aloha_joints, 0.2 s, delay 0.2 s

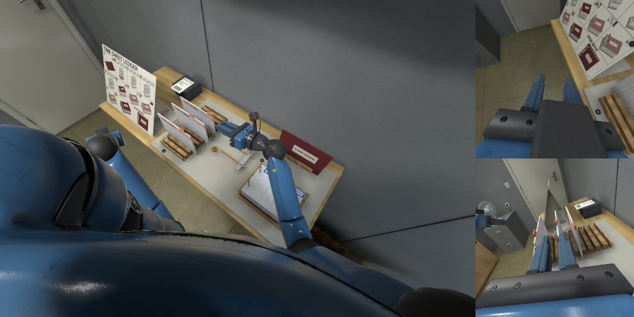R joints -32 11 106 -131 52 -34, 505 201 221, 36 92 -17, 91 -38 -16, 17. L joints 55 0 135 0 -80 -15, 350 601 203, 47 67 -58, 70 -68 -21, 36. Torso joints 652. Base. Head 17 60. Camera 95 20 741, 48 14 -86, 29 -96 0
[0.962, 0.002, 2.358, 0.004, -1.403, -0.266, 0.39, -0.550, 0.193, 1.854, -2.280, 0.905, -0.594, 0.18, 0.652, 0.000, 0.000, 0.000, 0.291, 1.042]

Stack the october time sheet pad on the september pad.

[0.963, 0.002, 2.358, 0.005, -1.403, -0.267, 0.39, -0.667, 0.338, 1.584, -2.331, 0.735, -0.764, 0.18, 0.652, 0.000, 0.000, 0.000, 0.290, 1.041]
